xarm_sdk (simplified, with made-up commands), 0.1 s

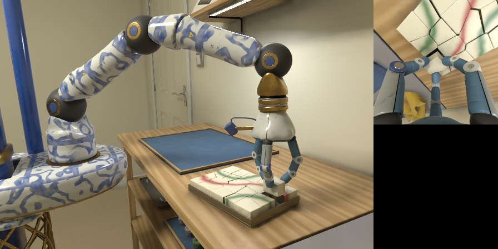R 457 -459 73, 0 -3 -100, 85 53 -1, 30, tips 0 -23 146, 20 11 146, -20 12 146. Base. Camera 64 -880 310, 40 89 -19, 91 -42 -4
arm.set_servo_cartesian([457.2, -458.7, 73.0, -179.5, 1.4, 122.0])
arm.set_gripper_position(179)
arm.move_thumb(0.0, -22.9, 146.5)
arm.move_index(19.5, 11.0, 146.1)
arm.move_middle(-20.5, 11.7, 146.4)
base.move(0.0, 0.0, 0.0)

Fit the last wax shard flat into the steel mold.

arm.set_servo_cartesian([457.3, -459.1, 70.4, -179.3, 1.5, 122.2])
arm.set_gripper_position(91)
arm.move_thumb(0.0, -16.5, 144.0)
arm.move_index(12.2, 7.3, 142.9)
arm.move_middle(-12.7, 7.0, 143.1)
